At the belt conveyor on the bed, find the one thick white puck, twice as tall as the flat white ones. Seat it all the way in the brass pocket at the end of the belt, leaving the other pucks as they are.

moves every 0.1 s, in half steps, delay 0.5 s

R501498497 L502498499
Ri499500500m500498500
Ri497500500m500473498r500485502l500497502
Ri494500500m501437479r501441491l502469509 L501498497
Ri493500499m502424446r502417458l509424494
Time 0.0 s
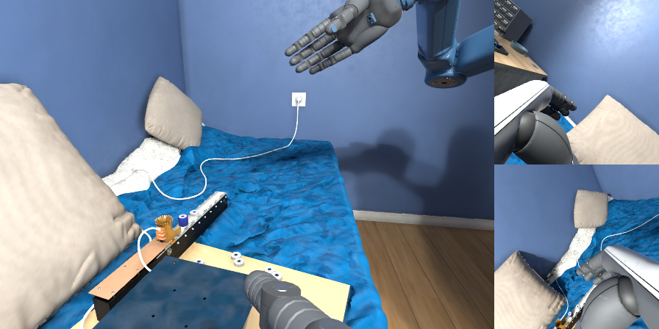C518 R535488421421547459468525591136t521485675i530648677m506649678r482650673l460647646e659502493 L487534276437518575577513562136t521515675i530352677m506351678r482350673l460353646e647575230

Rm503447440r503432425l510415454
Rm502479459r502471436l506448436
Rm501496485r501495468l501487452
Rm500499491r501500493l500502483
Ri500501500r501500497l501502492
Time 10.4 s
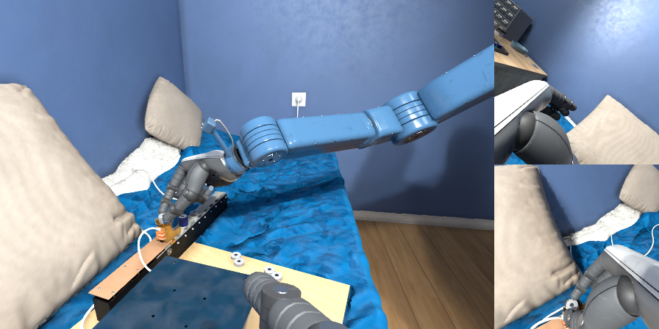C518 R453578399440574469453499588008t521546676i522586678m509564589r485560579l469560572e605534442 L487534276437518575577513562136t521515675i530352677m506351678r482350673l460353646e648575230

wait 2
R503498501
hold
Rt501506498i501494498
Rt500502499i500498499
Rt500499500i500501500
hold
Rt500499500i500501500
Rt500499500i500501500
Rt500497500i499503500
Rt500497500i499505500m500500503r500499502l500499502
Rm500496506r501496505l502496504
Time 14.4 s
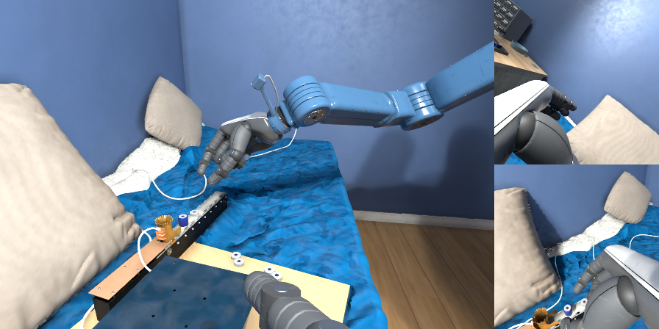C518 R477560411440574469453500588030t521531676i522602678m509562605r486557594l470556585e623529463 L487534276437518575578513562136t521515675i530352677m506351678r482350673l460353646e647575230

done
